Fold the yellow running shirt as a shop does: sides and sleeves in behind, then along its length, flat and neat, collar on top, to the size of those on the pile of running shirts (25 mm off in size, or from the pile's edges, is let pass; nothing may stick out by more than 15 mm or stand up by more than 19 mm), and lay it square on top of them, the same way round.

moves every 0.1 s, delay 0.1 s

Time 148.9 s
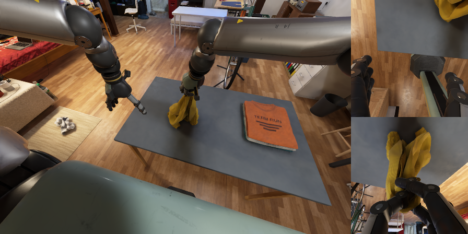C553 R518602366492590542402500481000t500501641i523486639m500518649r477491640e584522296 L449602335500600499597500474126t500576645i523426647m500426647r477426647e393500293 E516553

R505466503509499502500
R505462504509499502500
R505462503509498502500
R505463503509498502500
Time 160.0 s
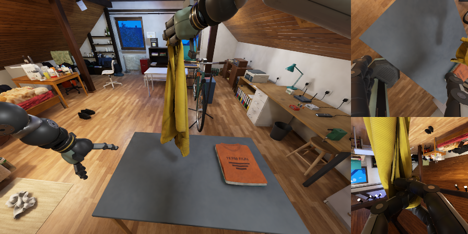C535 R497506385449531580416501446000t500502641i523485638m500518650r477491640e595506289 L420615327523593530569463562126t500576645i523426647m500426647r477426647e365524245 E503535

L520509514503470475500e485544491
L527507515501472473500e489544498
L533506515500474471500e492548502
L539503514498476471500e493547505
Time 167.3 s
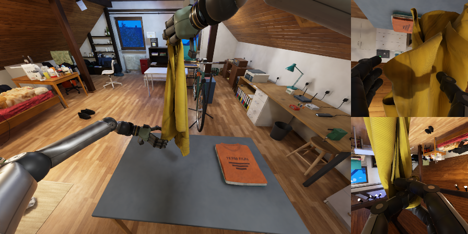C535 R497505385449531580416501446000t500502641i523485638m500518650r477491640e595506288 L484629377593534509491500600098t500559645i523443647m500443647r477443647e391586298 E503535

hold
hold
hold
hold
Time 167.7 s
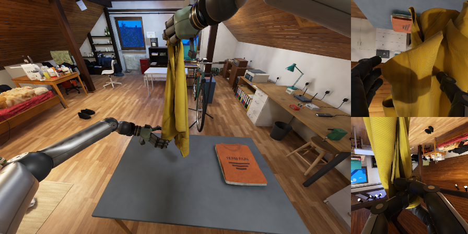C535 R497505385449531580416501446000t500502641i523485638m500518650r477491640e595506288 L485629377593534509491500600098t500559645i523443647m500443647r477443647e392586298 E503535

hold
Lt500498500i500501500m500501500r500501500
Lt500494500i500504500m500504500r500504500
hold
Lt500496500i500504500m500504500r500504500
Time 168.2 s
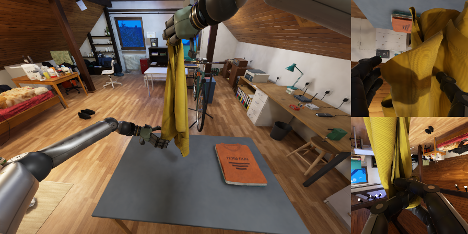C535 R497505385449531580416501446000t500502641i523485638m500518650r477491640e595506288 L485629377593534509491500600096t500557645i523443647m500443647r477443647e391586298 E503535

Li500505500m500505500r500505500
hold
R501499498 Lt500499500i500505500m500505500r500505500
Lt500498500i500505500m500505500r500505500
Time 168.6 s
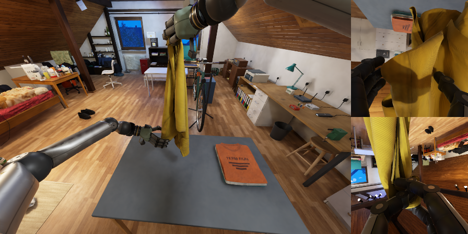C535 R497505385449531580416501446000t500502641i523485638m500518650r477491640e595506288 L485629377593534509491500600087t500554645i523449647m500449647r477449647e391586298 E503535

Lt500497500i500505500m500505500r500505500
Lt500496500i500505500m500505500r500505500
Lt500496500i500505500m500505500r500505500
Lt500496500i500505500m500505500r500505500
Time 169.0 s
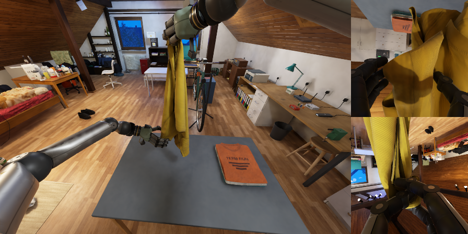C535 R497505385449531580416501446000t500502641i523485638m500518650r477491640e595506288 L485629377593534509491500600080t500552645i523454647m500454647r477454647e391586298 E503535

Lt500496500i500505500m500505500r500505500
Lt500496500i500505500m500505500r500505500
Lt500496500i500505500m500505500r500505500
Lt500496500i500505500m500505500r500505500
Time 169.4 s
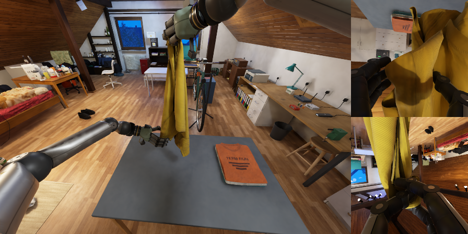C535 R497505385449531580416501446000t500502641i523485638m500518650r477491640e595506288 L485629377593534509491500600071t500548645i523459647m500459647r477459647e391586298 E503535

Lt500496500i500505500m500505500r500505500
Lt500496500i500505500m500505500r500505500
Lt500496500i500505500m500505500r500505500
Lt500496500i500505500m500505500r500505500
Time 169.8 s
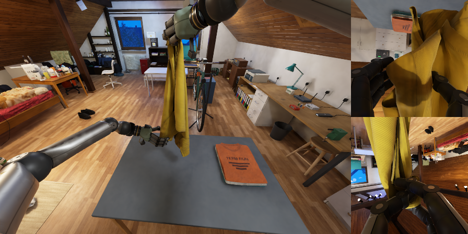C535 R497505385449531580416501446000t500502641i523485638m500518650r477491640e595506288 L485629377593534509491500600060t500544645i523466647m500466647r477466647e391586298 E503535

Lt500495500i500505500m500505500r500505500
Lt500495500i500505500m500505500r500505500
Lt500495500i500505500m500505500r500505500
Lt500495500i500505500m500505500r500505500
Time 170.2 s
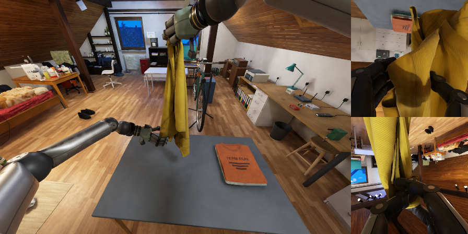C535 R497505385449531580416501446000t500502641i523485638m500518650r477491640e595506288 L485629377593534509491500600051t500540645i523470647m500470647r477470647e391586298 E503535

Lt500495500i500505500m500505500r500505500
Lt500495500i500505500m500505500r500505500
Lt500494500i500505500m500505500r500505500
Lt500494500i500505500m500505500r500505500
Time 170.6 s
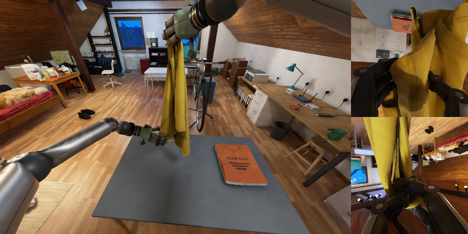C535 R497505385449531580416501446000t500502641i523485638m500518650r477491640e595506288 L485629377593534509491500600039t500534645i523477647m500477647r477477647e391586298 E503535

Lt500494500i500505500m500505500r500505500
Lt500494500i500505500m500505500r500505500
Lt500494500i500505500m500505500r500505500
Lt500494500i500505500m500505500r500505500
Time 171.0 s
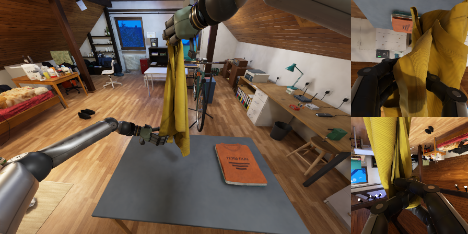C535 R497505385449531580416501446000t500502641i523485638m500518650r477491640e595506288 L485629377593534509491500600029t500529645i523481647m500481647r477481647e391586298 E503535

Lt500494500i500505500m500505500r500505500
Lt500494500i500506500m500506500r500505500
Lt500494500i500506500m500506500r500506500
Lt500494500i500506500m500506500r500506500
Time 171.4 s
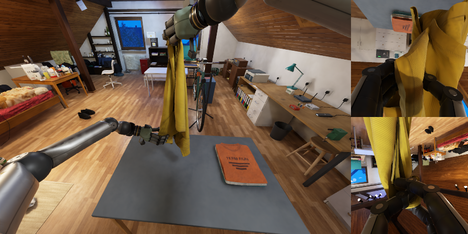C535 R497505385449531580416501446000t500502641i523485638m500518650r477491640e595506288 L485629377593534509491500600017t500522645i523487647m500487647r477487647e391586298 E503535

Lt500494500i500506500m500506500r500506500
Lt500494500i500506500m500506500r500506500
Lt500494500i500506500m500506500r500506500
Lt500493499i500506499m500506499r500506499
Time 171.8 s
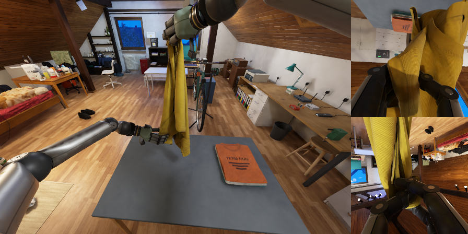C535 R497505385449531580416501446000t500502641i523485638m500518650r477491640e595506288 L485629377593534509491500600005t500516646i523494647m500494647r477493647e391586298 E503535

Lt500493499
Lt500492499m500505499
Lt500486494i500506497m500509496r500506497
Lt500475486i500512494m500516492r500512494
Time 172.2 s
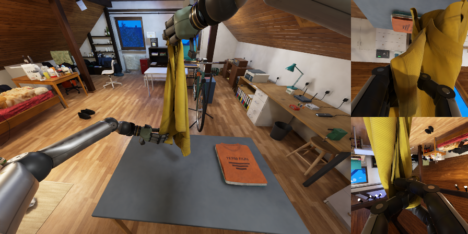C535 R497505385449531580416501446000t500502641i523485638m500518650r477491640e595506288 L485629377593534509491500600001t500513647i523499646m500494648r477499646e391586298 E503535

Lt500467478i500517491m500522488r500517491
hold
Lt500471481i500508496
Lt500474483i500502499r500505497
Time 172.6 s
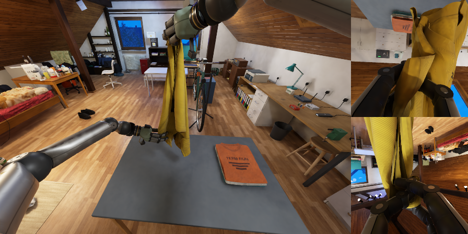C535 R497505385449531580416501446000t500502641i523485638m500518650r477491640e595506288 L485629377593534509491500600000t500505642i523514639m500489649r477511640e391586298 E503535

Lm500528487
hold
hold
Lt500477485
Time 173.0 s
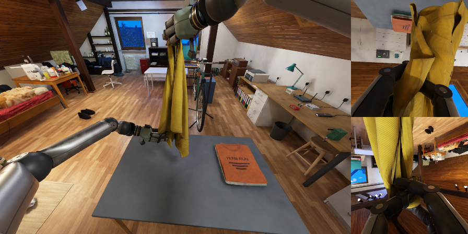C535 R497506385449531580416501446000t500502641i523485638m500518650r477491640e595506288 L485629377593534509491500600000t500504642i523514639m500488650r477512640e391586298 E503535

hold
hold
hold
hold
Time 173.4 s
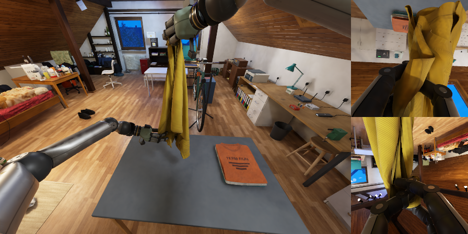C535 R497505385449531580416501446000t500502641i523485638m500518650r477491640e595506288 L485629377593534509491500600000t500504642i523514639m500488650r477512640e391586298 E503535

hold
hold
hold
hold
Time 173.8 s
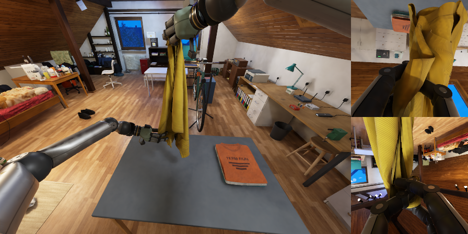C535 R497505385449531580416501446000t500502641i523485638m500518650r477491640e595506288 L485629377593534509491500600000t500504642i523514639m500488650r477512640e391586298 E503535

hold
hold
hold
hold
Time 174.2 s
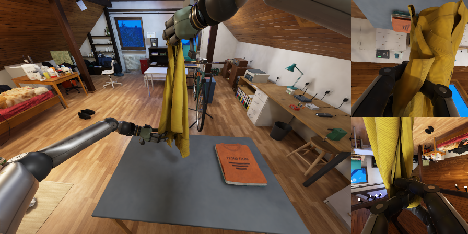C535 R497505385449531580416501446000t500502641i523485638m500518650r477491640e595506288 L485629377593534509491500600000t500504642i523514639m500488650r477512640e391586298 E503535

hold
hold
hold
hold
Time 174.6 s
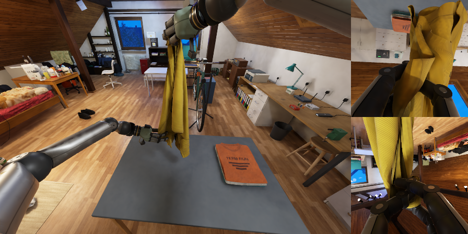C535 R497505385449531580416501446000t500502641i523485638m500518650r477491640e595506288 L485629377593534509491500600000t500504642i523514639m500488650r477512640e391586298 E503535

hold
hold
hold
hold
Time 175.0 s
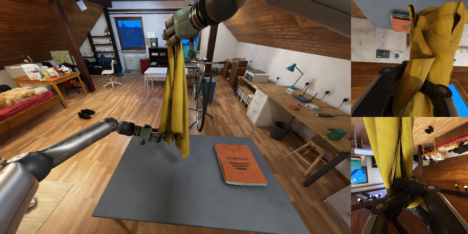C535 R497505385449531580416501446000t500502641i523485638m500518650r477491640e595506288 L485629377593534509491500600000t500504642i523514639m500488650r477512640e391586298 E503535

hold
R506502497499499500500 L495496499500500501500
R512505496498499499500 L488491499500499502500
R519509496498498498500 L480486500500498503500
R522512494497497498500 L475482501500497503500r500502499
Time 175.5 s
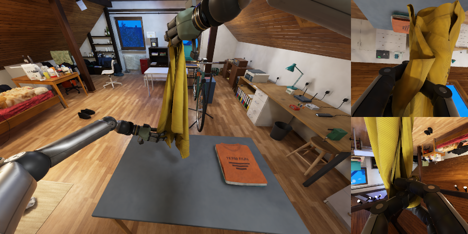C535 R500507384448532579416500446000t500502641i523485638m500518650r477491640e597507288 L482628377593536509490500599000t500503642i523514639m500488650r477512639e390585297 E503535

R524513494496497498500 L473480501500497503500
R525513495496497497500 L473480500499498504500
R524514495496497497500 L474481501499498504500
R524514496496497497500 L473481501500498504500
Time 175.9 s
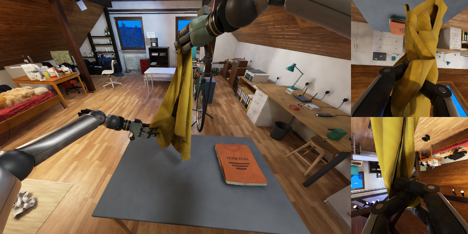C535 R510514383446539575419500441000t500502641i523485638m500518650r477491640e606512285 L468619379590541513485500599000t500502642i523514639m500487650r477514639e383577293 E503535

R524514496497497498500e514507494 L473480501500498504500
R523515495497497498500 L474478501499498503500
R522515494496497497500 L476477500499497503500
R522516495496497497500 L477475500500497504500
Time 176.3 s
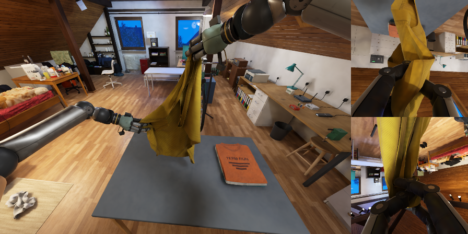C535 R519520382444544571421500438000t500502641i523485638m500518650r477490640e612514283 L458612380588545516482500598000t500502642i523514639m500487650r477514639e380572291 E503535

R520516495496497497500 L478475500500498504500
R520517495496497497500 L479474500499498504500
R518517495496497497500 L481473499499497505500
R517518495496497497500 L483472499499496505500
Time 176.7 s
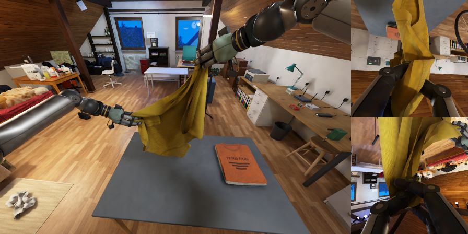C535 R529529380444551565425500434000t500502641i523485638m500518650r477490640e618518280 L446600380584551519478500598000t500502642i523514639m500487650r477514639e377563289 E503535

R515519495496498496500 L484470499498496505500
R515519495496498496500 L484470499498497505500e505476504
R514519495497497496500 L486469499499497505500e505475503
R513519496497498497500 L488468499499497506500
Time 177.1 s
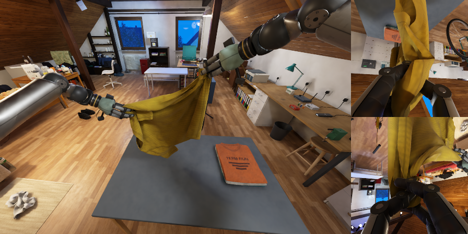C535 R535537379444557560427500432000t500502641i523485638m500518650r477490640e620520279 L439589381579557522473500596000t500502642i523514639m500487650r477513639e376556289 E503535

R513519496496498497500e502502500 L488468499499497506500e508473504
R513520496496498496500 L489468499499497505500e508468502
R512519495497498496500 L489468498498497505500e509467501
R511520495497498497500 L488467498498496505500e511465500
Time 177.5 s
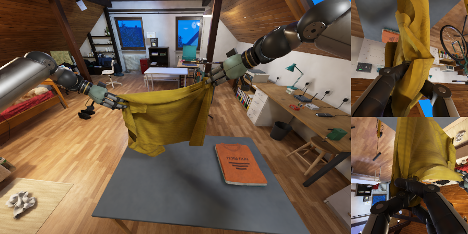C535 R540546378445563555429500429000t500502641i523485638m500518650r477490640e621522278 L434576381573563524469500595000t500502642i523514639m500487650r477513639e378544288 E503535

R512519495496498497500 L489467498499496505500e513466501
R512519496496498497500 L489469498499497505500e515467500
R509515497497498497500 L491474499499498504500e516471501
R507511497 L493481499499498503500r500502499e513478500
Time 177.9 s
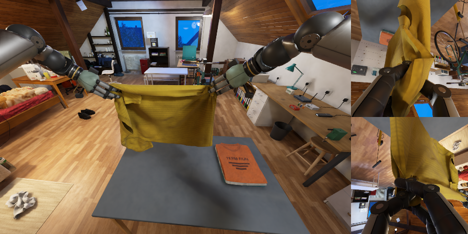C535 R545555376447569549431499427000t500503641i523485638m500518650r477490640e623524278 L428563381567569526464500593000t500502641i523514639m500487650r477513639e382530287 E503535

R504505497499499499500 L497490499
hold
hold
hold
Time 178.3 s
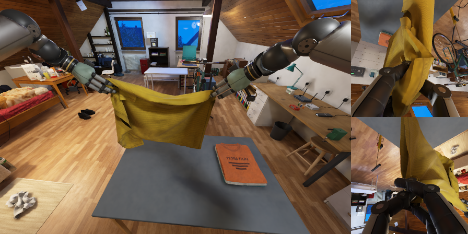C535 R547558376447571547433499426000t500504640i523485638m500519650r477489639e623525278 L426557381565571527462500593000t500502641i523514639m500487650r477513640e385523287 E503535

hold
Rt500518487
R500499499
hold
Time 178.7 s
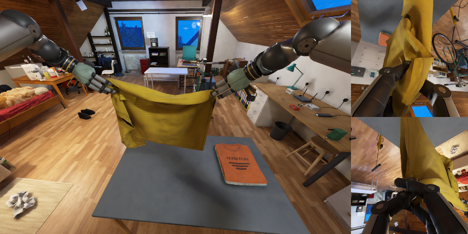C535 R546558376447571547433499426000t500504640i523485638m500519650r477489639e623524278 L426558381565571527462500593000t500502641i523514639m500487650r477513640e385524287 E503535

Rr500499500
Rt500518487m500469487
hold
hold
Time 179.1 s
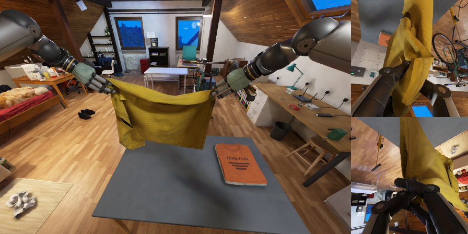C535 R546558376447571547433499426000t500504640i523485638m500519650r477489639e623524278 L426558381565571527462500593000t500502641i523514639m500487650r477513640e385524287 E503535

Rt500519486
Rr500499500
hold
Rm500468487
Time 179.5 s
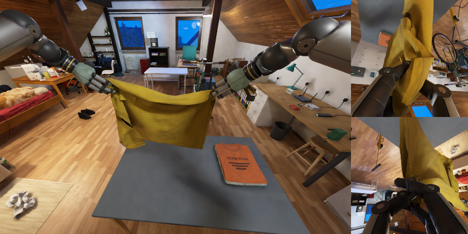C535 R546558376447571547433499426000t500505640i523485638m500519650r477488639e623524278 L426558381565571527462500593000t500502641i523514639m500487650r477513640e385524287 E503535

hold
Rr500499499
hold
Rm500467486
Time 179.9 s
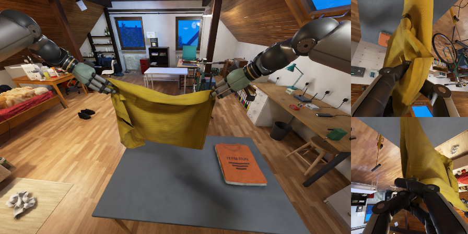C535 R546558376447571547433499426000t500505640i523485638m500520651r477488639e623524278 L426558381565571527462500593000t500502641i523514639m500487650r477513640e385524287 E503535

Rt500518487m500466486r500499500
hold
hold
Rr500499500
hold
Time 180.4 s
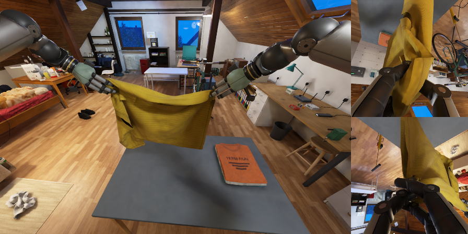C535 R546558376447571547433499426000t500506640i523485638m500521651r477487639e623524278 L426558381565571527462500593000t500502641i523514639m500487650r477513640e385524287 E503535

hold
hold
hold
hold
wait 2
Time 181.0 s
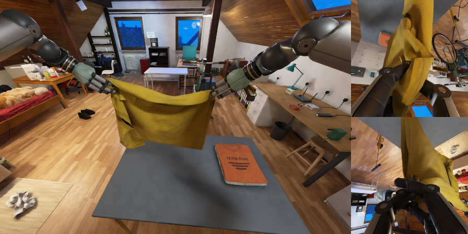C535 R546558376447571547433499426000t500506640i523485638m500521651r477486639e623524278 L426558381565571527462500593000t500502641i523514639m500487650r477513640e385524287 E503535

hold
R501502494 L501502494500500502500
R502506489500499499500 L502507489499500504500
R504511484499499498500t500517487 L503511483498500506500e493498490
R505515480498498498500 L503514480497499507500e493495488
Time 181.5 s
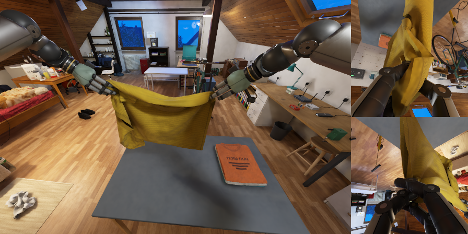C535 R547560373448572546433500425000t500507640i523485638m500521651r477486639e625526276 L427560379562574526462500593000t500502641i523514639m500487650r477513640e383524284 E503535

R504516478498498498500 L504515478497499508500e495495490
R505516479498498498500 L504516479497500509500e497497494
R505516479498498498500 L504516479497500509500e498498497
R504517479498498498500 L503517480496500508500e498499497
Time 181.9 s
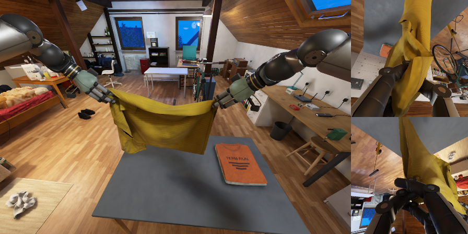C535 R549568365449575543435500424000t500507640i523485638m500521651r477486639e629529273 L428567370552582522462499592000t500502641i523514639m500487650r477513640e379523280 E503535

R503517479498498498500 L503516479497500508500e499496496
R503515478498498498500 L503515478497500509500e500493494
R504514477498498498500 L503514477497500508500e501494496
R504514477499498498500 L503513477497500508500
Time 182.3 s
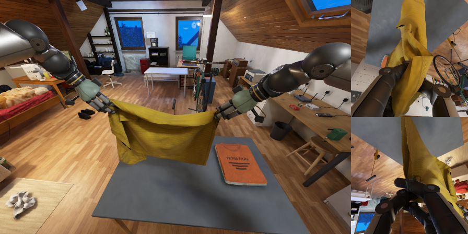C535 R550574357450577540437499422000t500507640i523485638m500522651r477486639e632531269 L429574362543589518462499592000t500502641i523514639m500487650r477513640e378521276 E503535

R503514477498498498500 L503513478496500509500
R502513477498498498500 L503514478496500509500
R502513478498498498500 L502513478496500509500e504492499
R502513477498499498500 L502513476496500509500e506487497
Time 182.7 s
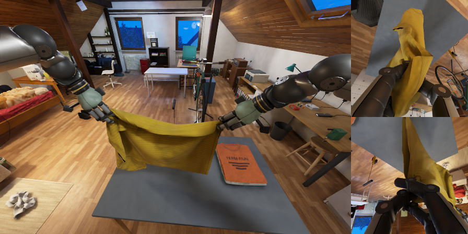C535 R551582346452580536440500420000t500507640i523485638m500522652r477486639e636535264 L430581352529595513462499593000t500501641i523514639m500487650r477513640e378519275 E503535

R502512475498499497500 L502512475496500510500
R502511474498499497500 L502511475497500510500
R501511475498498498500 L502510476497500509500
R501511476498498498500 L501511476496500509500e509489501
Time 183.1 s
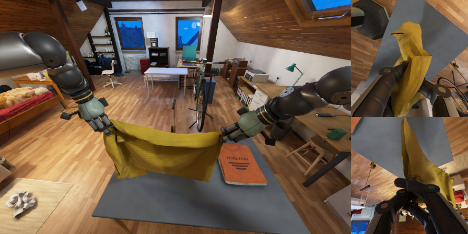C535 R552587337454582533441500419000t500507640i523485638m500522652r477486639e638537261 L431587343517598508462499593000t500501641i523514639m500487650r477513640e379517274 E503535

R501511476498499497500 L501511476496500509500m500531486e512484500
R501511475498499497500 L501511476496500509500e511487502
R501510475498499498500 L501511475496499509500
R501510476498499498500 L501511476496499509500
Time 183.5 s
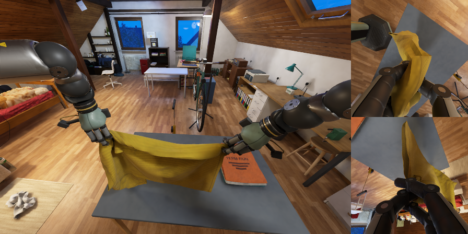C535 R553592327457585530442500418000t500508640i523485638m500522652r477486639e641539257 L431592333503600502462499593000t500501641i523514639m500486651r477513640e382512273 E503535

R500508480499499498500 L501508481497500507500e510492505
R500505486499499499500 L501506486498500505500e510491503
R500502492 L500503492499500503500
L499500497
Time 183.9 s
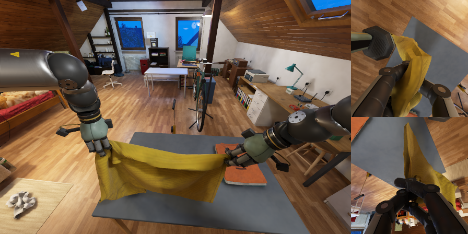C535 R553596319458586528443499418000t500507640i523485638m500522652r477486639e642541254 L431596325492600497462499592000t500501641i523514639m500486651r477513640e386509275 E503535

hold
hold
hold
hold
